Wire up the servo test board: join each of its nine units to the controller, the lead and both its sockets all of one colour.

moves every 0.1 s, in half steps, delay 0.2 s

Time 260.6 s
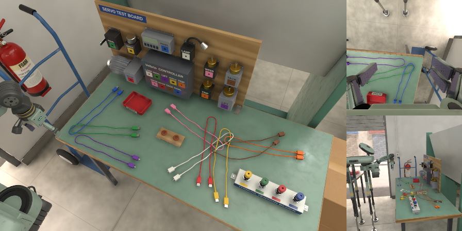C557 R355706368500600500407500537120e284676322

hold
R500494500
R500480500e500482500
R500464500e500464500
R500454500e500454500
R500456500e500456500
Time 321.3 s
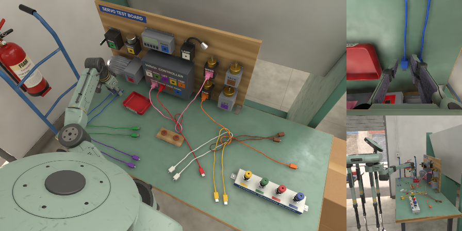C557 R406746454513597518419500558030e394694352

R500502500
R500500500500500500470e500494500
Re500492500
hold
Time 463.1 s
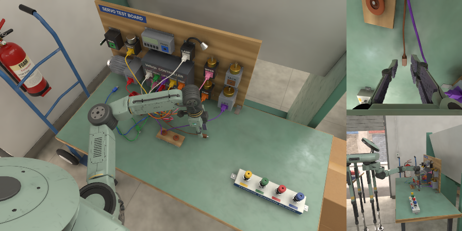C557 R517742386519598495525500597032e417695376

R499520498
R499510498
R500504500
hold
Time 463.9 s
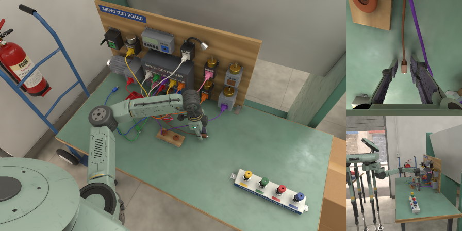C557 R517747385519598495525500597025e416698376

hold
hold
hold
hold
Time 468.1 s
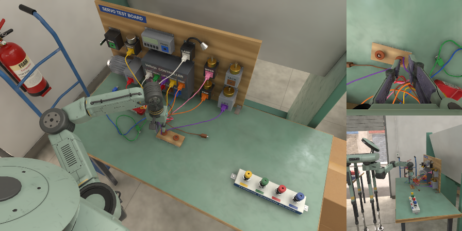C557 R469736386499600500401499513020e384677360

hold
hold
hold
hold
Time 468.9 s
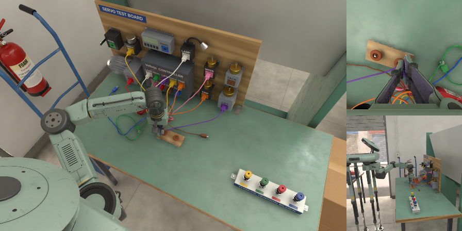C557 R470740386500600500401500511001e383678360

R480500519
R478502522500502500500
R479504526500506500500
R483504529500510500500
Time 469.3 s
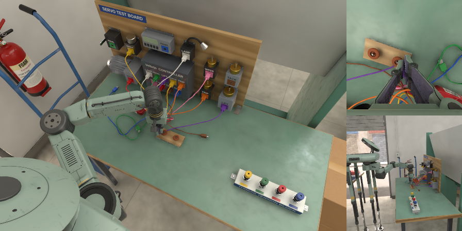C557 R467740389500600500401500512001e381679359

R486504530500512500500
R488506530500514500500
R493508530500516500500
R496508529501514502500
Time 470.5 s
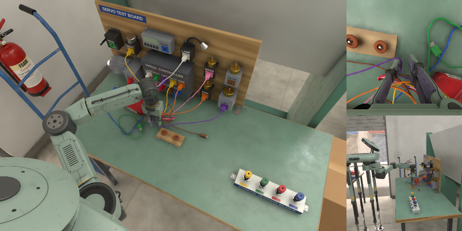C557 R463743401500600500404500528023e382683361

R500452482
R503430465
R506420450e494458483
R509428446e496456482
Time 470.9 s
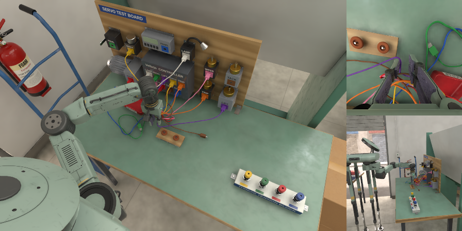C557 R463733397500600500404500528023e381679359

R509448455
R505472475
R500490491
R499500498
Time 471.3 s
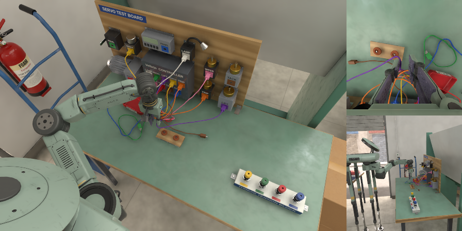C557 R465722388500600500404500528023e381672356

hold
hold
hold
R507506501500500500490
R514512502500500500478
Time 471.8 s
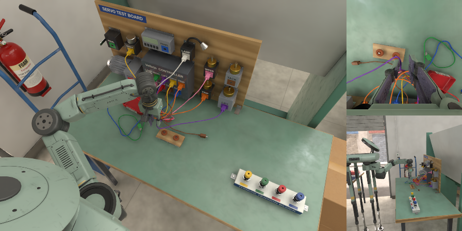C557 R465721388500600500404500528023e381672356

R512508501
hold
hold
R501502502
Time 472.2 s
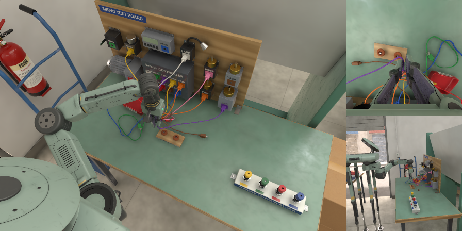C557 R467723388500600500404500528004e382672357

R505508511
R510512520
R510514524
R510516524
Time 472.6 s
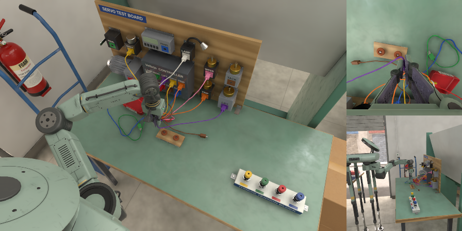C557 R468724390500600500404500528003e384673359

R510514524
R510516524
R509516522e513502509
R510514520502500499540
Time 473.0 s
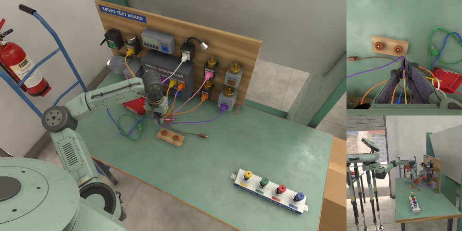C557 R470728395500600500404500528003e387675361

R506506513502500499540
R503502505500500500540
R501500502500500500540
R500500500500500500533
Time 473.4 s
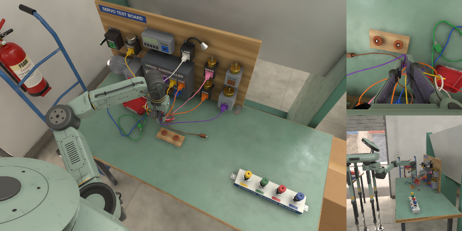C557 R471729398500600500404500528017e388676363

hold
hold
hold
R502498499
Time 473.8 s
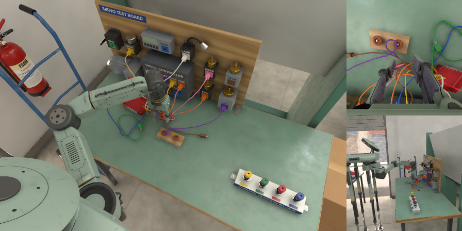C557 R471729398500600500404500528050e388676363

R506482495
R513464489
R518450482
R524442477e519464497
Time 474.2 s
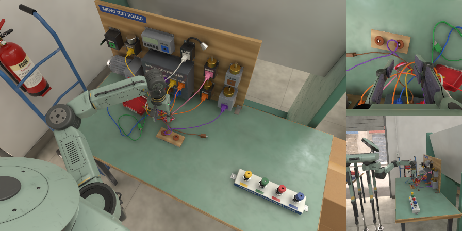C557 R473724397500600500404500528050e389674363

R523446475
R521454479
R512476487
R503494496
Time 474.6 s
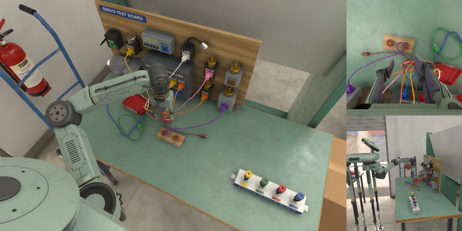C557 R477714392500600500404500528050e393667362

hold
R500500500
R504498498500500500482
R525484496
R547470492500504500500
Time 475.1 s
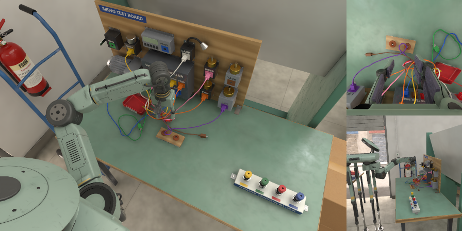C557 R478713391500600500404500528049e394667362

R568464488504524498500e559480515
R577464488506544499500e564484517
R572472488507554496500e561496519
R564486490506556495500e547508517
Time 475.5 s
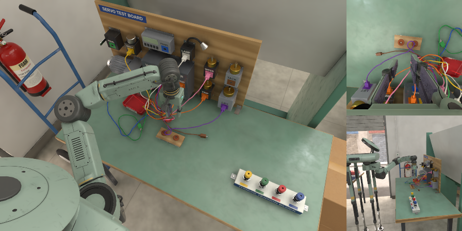C557 R491706389500600502410500544032e405663366

R558500491506558495500e540516518
R555510493504558496500e536522518
R547522492504556494500e526528516
R543532492503558492500e517536516
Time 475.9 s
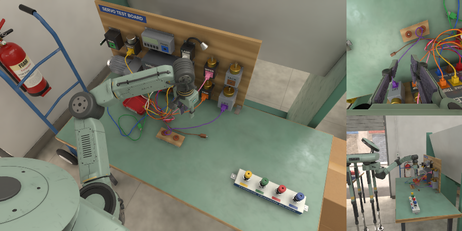C557 R504705387505600505437500578032e415666369

R533538495503556492500e510540515
R529546495503556492500e505546515
R522554496503556492500e503550514
R519560497503558492500e497552513
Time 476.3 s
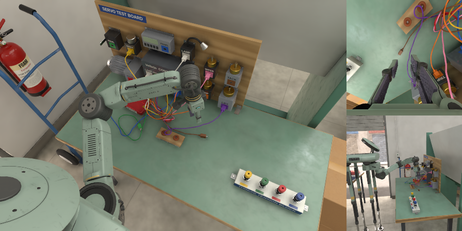C557 R512713386512599503475500597032e418675373

R513568498501556493500
R510576497499552494500
R506572499500534496500
R504560498499514498500
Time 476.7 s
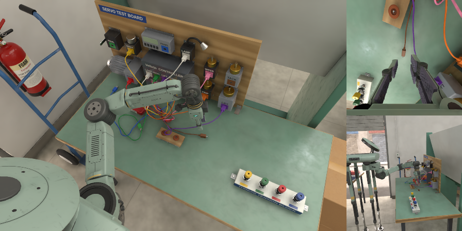C557 R515728385517598497517500599032e417688375

R500534500499504498500e498516501
hold
hold
hold
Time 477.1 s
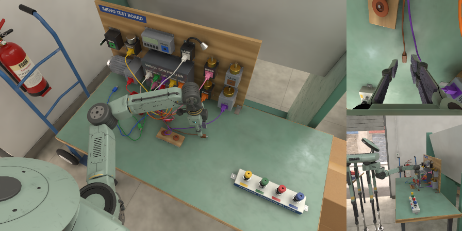C557 R516736385518598495524500597032e417693376

R500518500
R500536500
R500544500
R500542500
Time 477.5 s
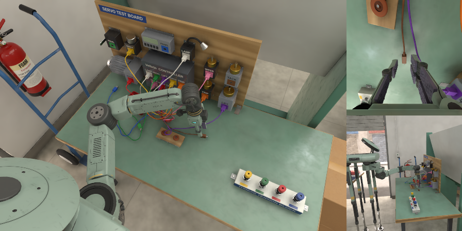C557 R516740385519598495524500597032e416695376

R500532500
R500520500e500504500
R499510498
hold
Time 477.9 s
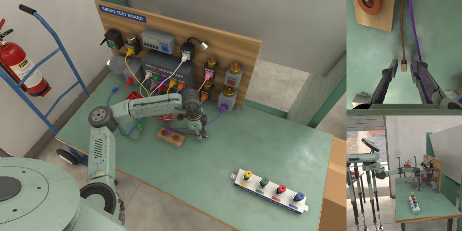C557 R516747385519598495524500597032e416699376

R500500500
R501500502500498500468
hold
hold
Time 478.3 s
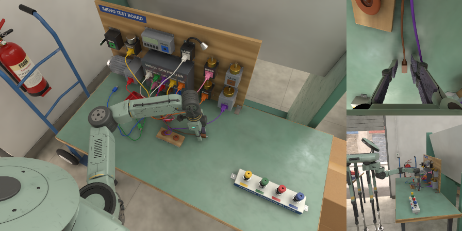C557 R516747385519598495523500597030e416699376

hold
hold
hold
hold
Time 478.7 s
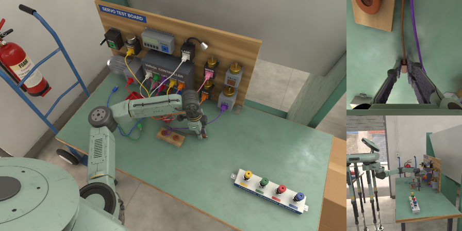C557 R516747385519598496523500597014e416699376

hold
hold
hold
R500470500
R500438500500494500500
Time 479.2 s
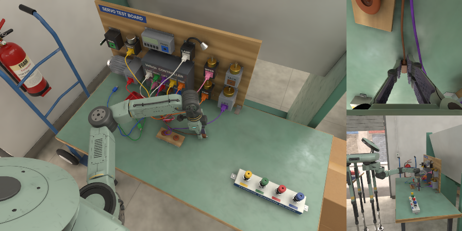C557 R516747385519598496523500597013e416699376

R502408499500474500500e508444498
R504392500500454500500e509430496
R507392501501444502500e514426493
R510402502500438500500e520428490
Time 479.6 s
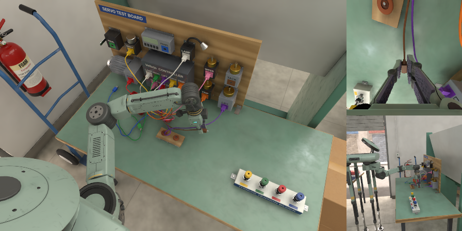C557 R516730386519598499505500600013e417688375

R513412500500436500500e521432487
R517414503500436500500e529432486
R524422504500438500500e539434485
R534426505500436500500e549436482
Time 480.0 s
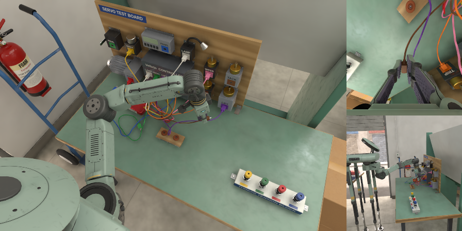C557 R520707386517598509454500589013e422673373

R552440514500436500500e569446481
R570458528502438499500e589460480
R575474552502446499500e598478482
R571482574502456499500e601492483
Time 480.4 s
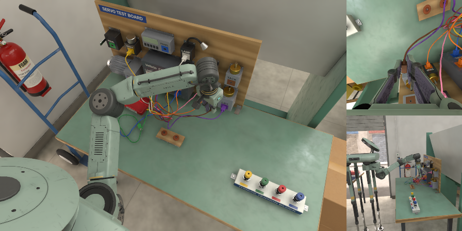C557 R532696391511598515419500558013e437661369

R552492572502474499500e581502487
R536498558e557506489
R517500534
R504502513502500499500
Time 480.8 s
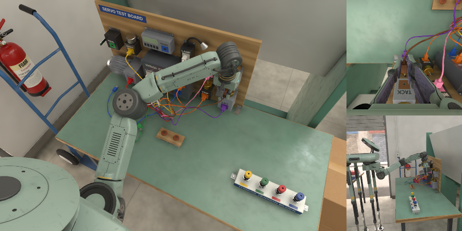C557 R542694404508598517410500544013e455661366

hold
hold
hold
hold
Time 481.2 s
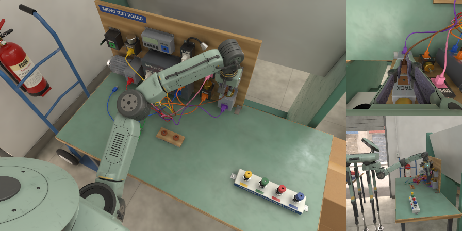C557 R542694405508598517410500544013e456661365

R506500513
R513500527
R514500529
R511500521
R509500518
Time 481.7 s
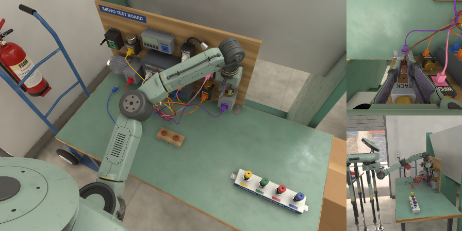C557 R544694408508598517410500544013e461662364

R508500516
R507500514
R508500516
R511500521
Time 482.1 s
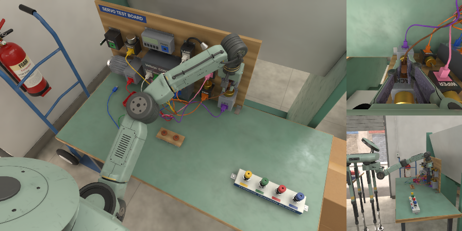C557 R546694412508598517410500544013e465663363

R512500523
R512500523
hold
hold
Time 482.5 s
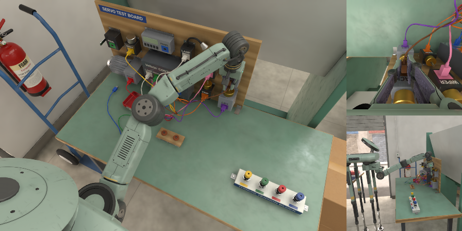C557 R546694413507599515410499544013e470664361

R507500514
R504500507
R499500498504500496500
R498500496
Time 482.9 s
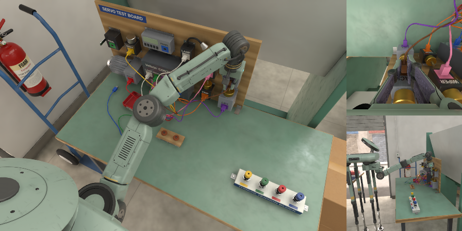C557 R546694413507599516410499544013e468664362

hold
hold
R498500496500500500519
hold
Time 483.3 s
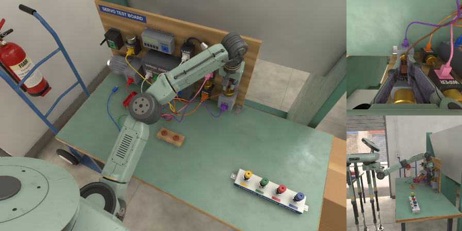C557 R546694413508598517410500544013e466664363

R499498498
hold
hold
hold
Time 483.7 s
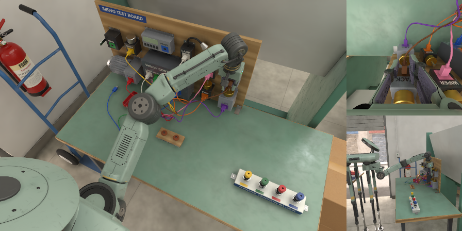C557 R546694413509598517410500544032e465664363

R498498496
R487488478e472484503
R469476455
R445472431
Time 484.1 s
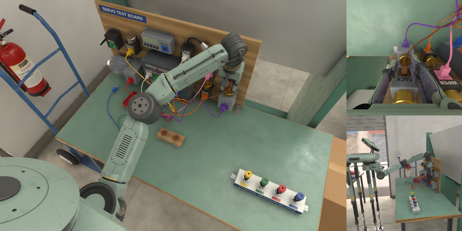C557 R545693411508598517410500544032e463662363

R430474414498506501500e399472512
R417482405496524502500e386478510
R411486402496542502500e386490508
R413494411495554503500e396506507
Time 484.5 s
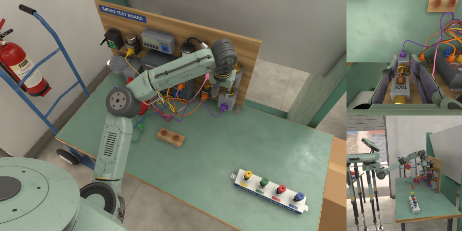C557 R531687394510598517414500550032e441657366

R417498419496560504500
R422500425496562504500
R421502428496562504500
R416504426496562504500e430536504
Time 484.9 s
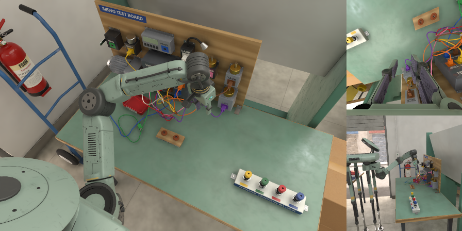C557 R513687376514598511442499581032e421660367

R413506425496560504500e430534499
R422506434497546504500e443532497
R438508448497530504500e450514489
R465506470497516504500e467498487
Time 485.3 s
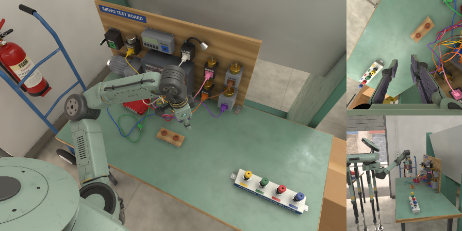C557 R496688360515599504479499598032e406667367

hold
hold
hold
hold
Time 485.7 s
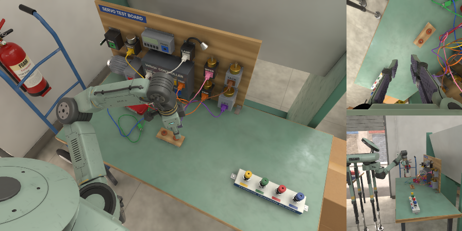C557 R491689357514599502486500599032e402667366

B501504500
B504511500
B506518500
B508525500
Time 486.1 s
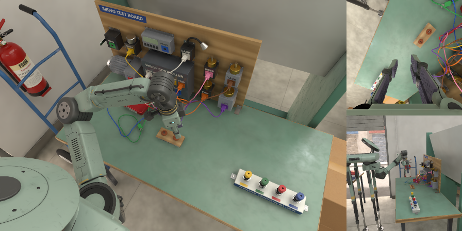C557 R490688358513599502486500599032e401667367

B510531500
B512535500
R498500501 B513538499
B513539499
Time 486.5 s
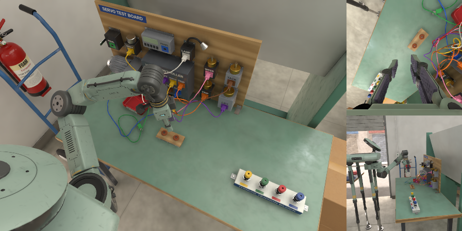C557 R480688367513599502486500599032e391667377

B512539500
B512537500
B512535500
B510530500
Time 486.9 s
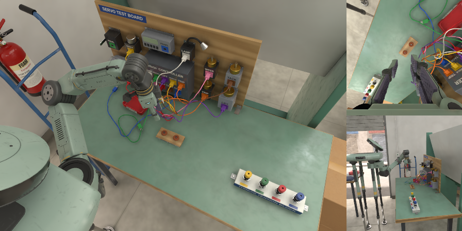C557 R468688380513599502486500599032e378667389

B508524500
B506518500
B503511500
hold
